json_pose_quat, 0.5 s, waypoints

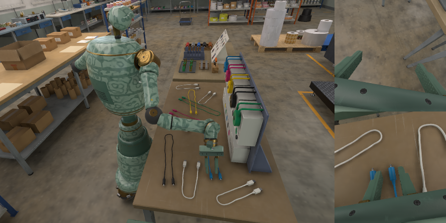R -104 -750 895, -54 -40 -74, -60 80 1, 32. L 364 404 1038, 66 1 -75, 1 -100 0, 110. Base. Camera -657 -984 1674, 60 54 -58, 64 -77 -5
{"right": {"position": [-0.104, -0.750, 0.895], "rotation": [0.343, 0.299, -0.884, 0.109], "gripper": 0.032}, "left": {"position": [0.364, 0.404, 1.038], "rotation": [0.003, -0.937, -0.002, -0.350], "gripper": 0.110}, "base": [0.000, 0.000, 0.000]}

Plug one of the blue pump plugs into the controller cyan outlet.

{"right": {"position": [-0.106, -0.749, 0.879], "rotation": [0.344, 0.290, -0.887, 0.105]}}
